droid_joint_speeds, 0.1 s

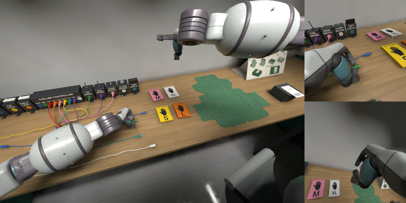R joints 128 76 -102 130 -142 88 -91, 661 -421 369, 29 -19 -94, 77 -53 35, 6, tips 24 40 133, 26 78 136, 9 54 93. L joints 77 31 -87 109 25 -52 87, 619 -127 4, -8 -41 -91, -98 20 0, 6, tips 24 -39 133, 26 -77 136, 9 -54 93. Torso joints 490. Base. Head -27 47. Camera 181 -36 655, 61 -31 -73, -45 -89 0

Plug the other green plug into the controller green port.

[0.00, 0.01, 0.00, 0.00, 0.00, -0.01, 0.00, 0.95, 0.000, 0.000, 0.000, 0.000, 0.000, 0.000, 0.000, 0.000, 0.000, -0.03, -0.01, 0.00, -0.03, -0.03, 0.02, 0.00, 0.95, 0.000, 0.000, 0.000, 0.000, 0.000, 0.000, 0.000, 0.000, 0.000, 0.000, 0.000, 0.000, 0.00, 0.00, 0.00]
